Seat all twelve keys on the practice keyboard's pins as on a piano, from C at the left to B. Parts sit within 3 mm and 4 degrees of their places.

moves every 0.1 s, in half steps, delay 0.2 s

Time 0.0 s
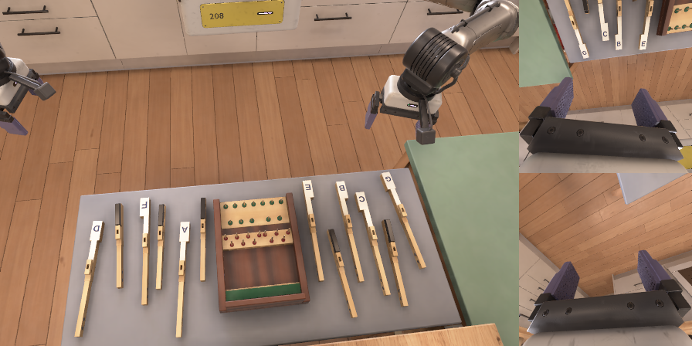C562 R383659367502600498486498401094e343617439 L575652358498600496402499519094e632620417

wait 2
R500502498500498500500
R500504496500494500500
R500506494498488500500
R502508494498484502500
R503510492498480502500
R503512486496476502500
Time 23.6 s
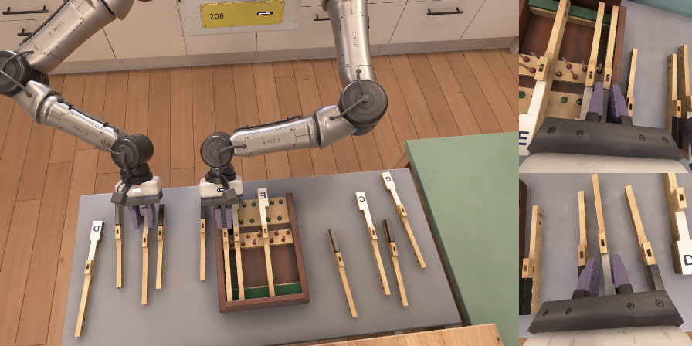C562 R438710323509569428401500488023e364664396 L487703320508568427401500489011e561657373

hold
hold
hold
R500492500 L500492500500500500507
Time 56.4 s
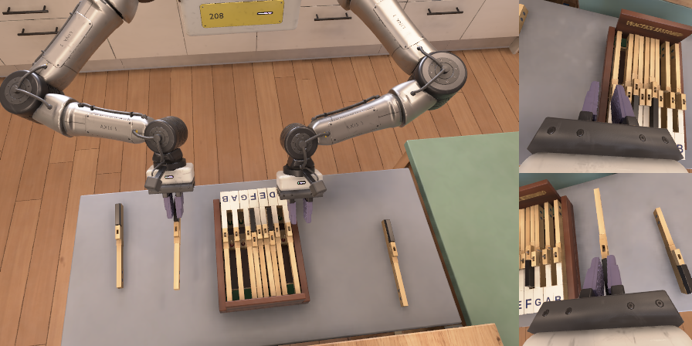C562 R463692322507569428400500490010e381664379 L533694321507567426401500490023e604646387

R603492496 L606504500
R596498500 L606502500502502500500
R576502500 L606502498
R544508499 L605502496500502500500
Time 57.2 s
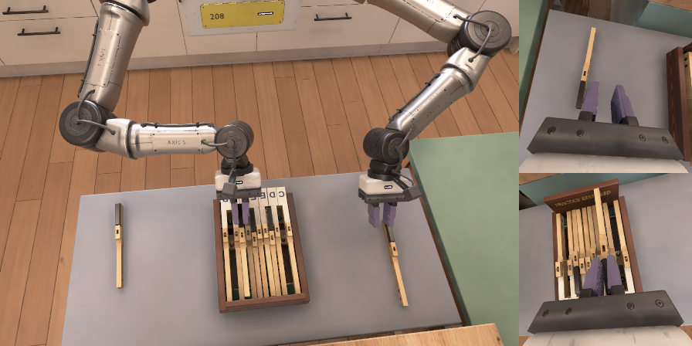C562 R497690319507569428401500489010e413668365 L580695320505568427400500493023e630641412

L512516497
L504512498
hold
L500502500
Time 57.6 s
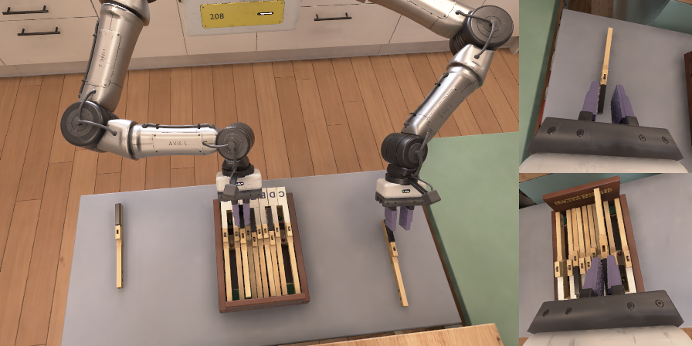C562 R497691319508569428401500489010e413668365 L588699320505568427400500493023e632642416

hold
hold
R500500500
R500502500 L500504498
R500504500 L500508498
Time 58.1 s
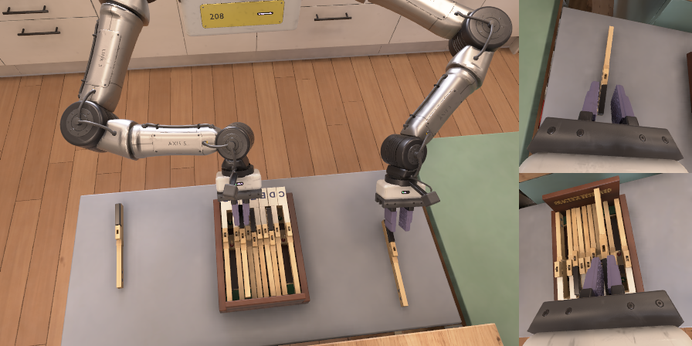C562 R497691319508569428401500489010e413668365 L589700320505568427400500493023e632643416

R500508500500498500500 L500510498
R500510502 L500510498
R500512500 L500510498
R500512500 L500510498
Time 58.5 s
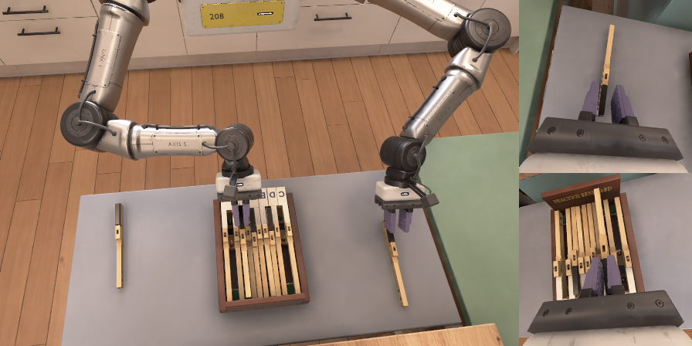C562 R497692319508569428401500488010e413668365 L589702319505568427400500493023e632643416

R500512500 L500510498
R500510500 L500510498
R500510500 L500508498
R500512500 L500508496
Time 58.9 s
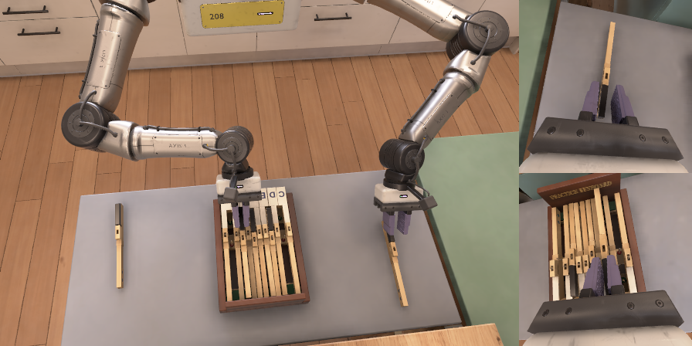C562 R497695319508569428401500488010e413670366 L589704319505568427400500493023e631644415

R500512500 L500510496
R500510500 L500510498
R500510500 L500510498
R500510500 L500510498
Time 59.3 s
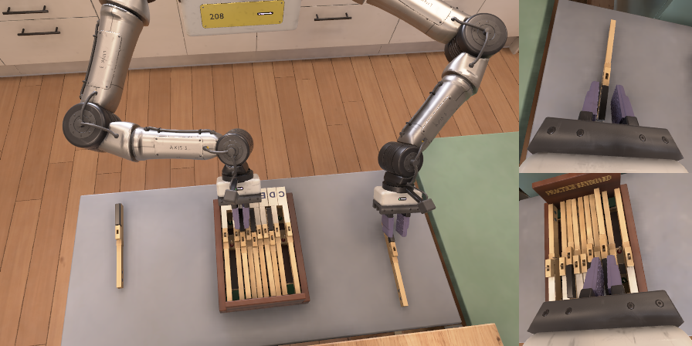C562 R497697319508569428401500488010e413671366 L589706318505568427400500493023e630646415

R500510500 L500508498
R500508500
L498502500
hold
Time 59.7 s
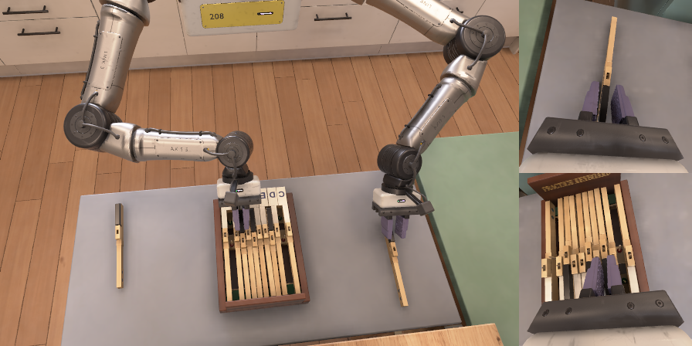C562 R497700319508569428401500489010e413672367 L589708318505568427400500493023e630647414

L500500500
R500500500500500500510 L500500500500500500477
R500500500500500500505
L500500500
hold
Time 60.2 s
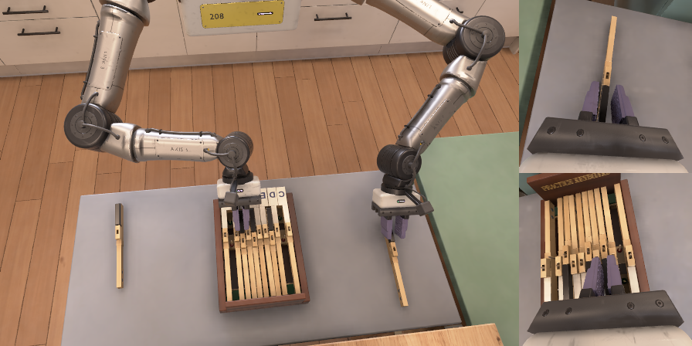C562 R497700319508568428401500489010e413672367 L589708318505568427400500493023e630647414

hold
hold
R500498500500500500508 L500498500
R498482504 L500480502
R494464506 L500456504e508470505
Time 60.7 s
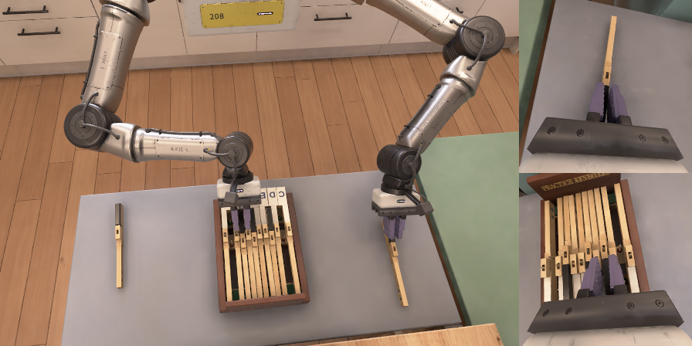C562 R497700319508568428401500488015e413672367 L589708318505568427400500493010e630647414

R471466506 L489442507
R443482506 L477440510
R415496507502498500500 L447456512500498500500
R399502510 L417476512
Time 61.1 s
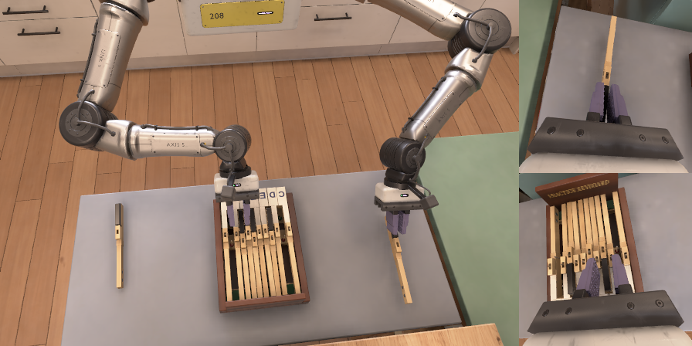C562 R495694320508568427401500488023e410669366 L588700319505568426400500493010e631642415

R391502509500498500500 L401486512500498500500
R391502511498496500500 L399488512500498500500
R393504514 L399488512500498500500
R392504516500498500500 L399488512500498500500
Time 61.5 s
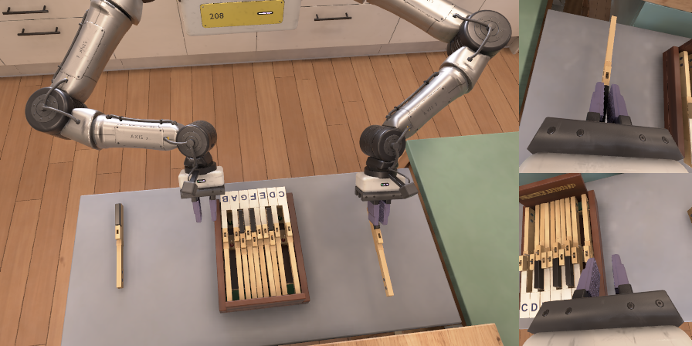C562 R474694322509569428401500487023e390666374 L572693321506568427400500492010e627641409

R393502514 L397488512500498500500
R393502514500498500500 L397490512500498500500
R393502514500496500500 L399490508500498500500e428504440
R394502516 L400492502500498500500e424500442
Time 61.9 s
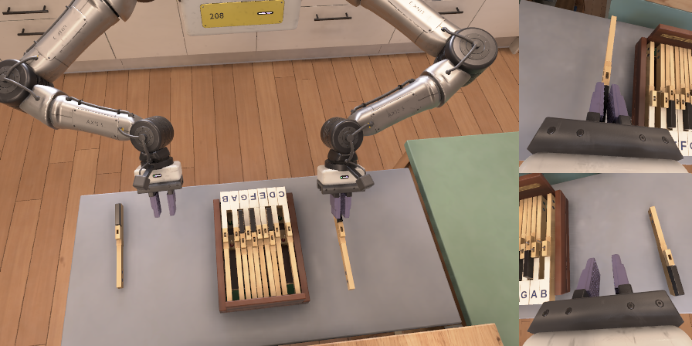C562 R450694325511568428401500485023e369660388 L550690324507568427400500490010e617643397

R405510513500498500500 L408494493
R419516508500498500500 L423498486
R448520502 L449504486
R476522498 L475508490
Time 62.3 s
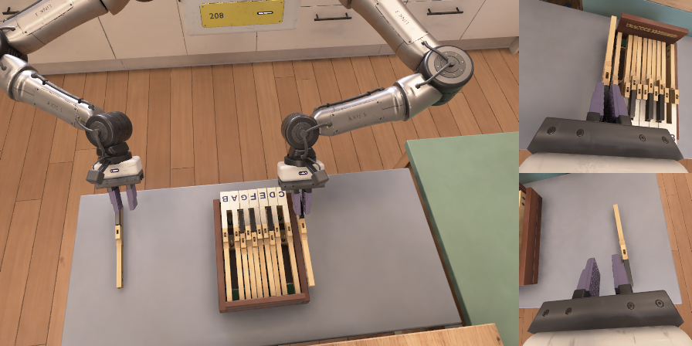C562 R428695328513568428401500483023e354651405 L529689324508568427401500489010e601644385

R496516498 L492510495
R500510498 L498508498
hold
R498502500 L500502500
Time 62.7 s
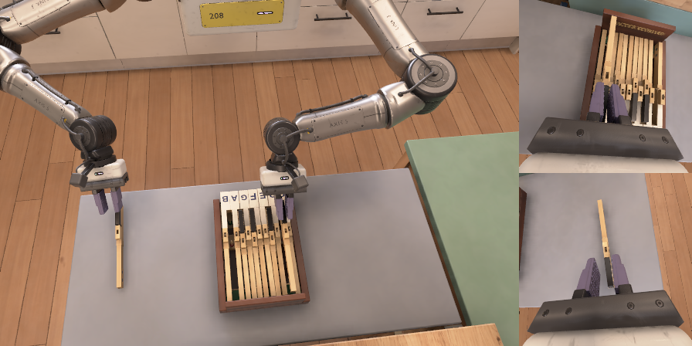C562 R421699328513568428402500482023e352649410 L521690322508568427401500489010e594645381

hold
hold
hold
hold
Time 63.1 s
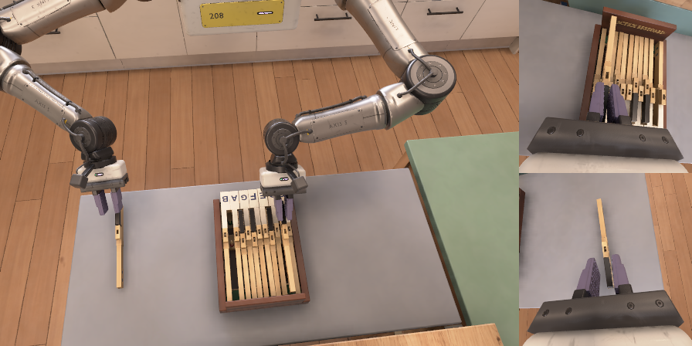C562 R420700328513568428402500483023e352649410 L521691322508568427401500489010e594646381

hold
R502504498 L500502500
R502508498 L500506500
R502510498 L500508500
R500510498 L500510500
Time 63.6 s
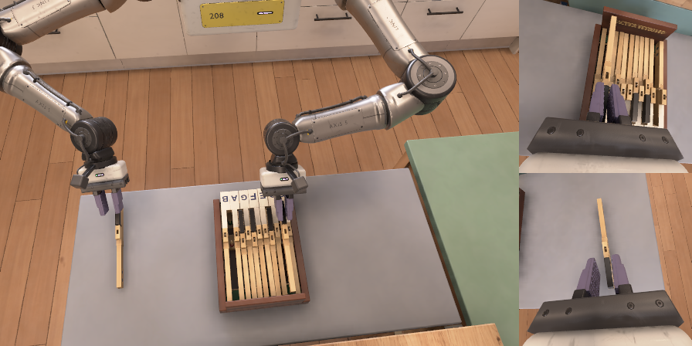C562 R421701327513568428402500483023e352650409 L521691322508568427401500489010e594646381

R500508498 L500510500
R500508498500498500500 L500510500
R502510498 L500510500
R500510498 L500512500
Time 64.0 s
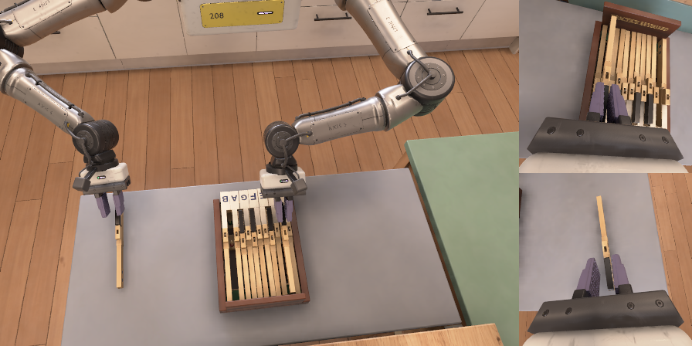C562 R421703327513568428402500482023e352651409 L521694322508568427401500489010e594647381

R500510498 L500512500
R500510498 L500512500
R500510498 L500512500
R500510498 L500512500
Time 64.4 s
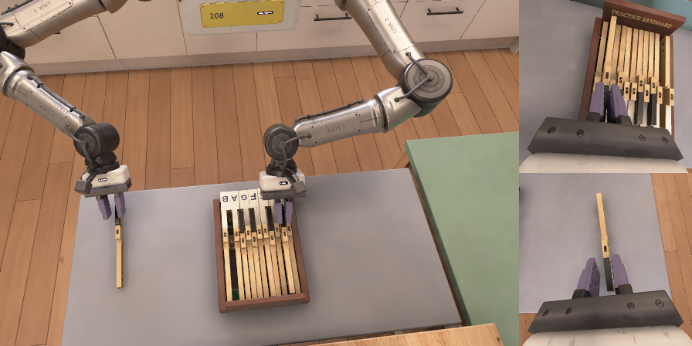C562 R421705327513568428402500482023e353652409 L521696322508568427401500489010e593648381

R502508496 L500510500
R502508496 L500510500
R500510498 L500510500
L500508500
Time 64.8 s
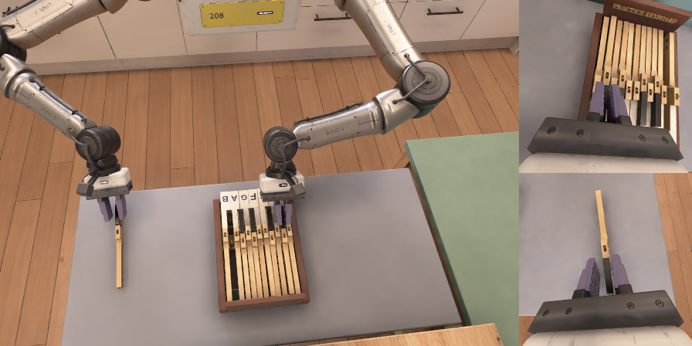C562 R421707326513568428402500482023e353653408 L521699322508568427401500489010e593650381

R500502500
L500500500
hold
R500500500500500500477 L500500500500500500510
L500500500500500500505
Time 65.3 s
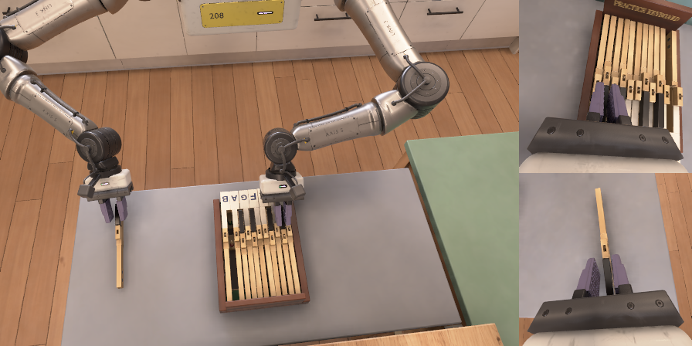C562 R421708326513568428402500482023e353653408 L521700322508568427401500489010e593651381

hold
hold
hold
hold
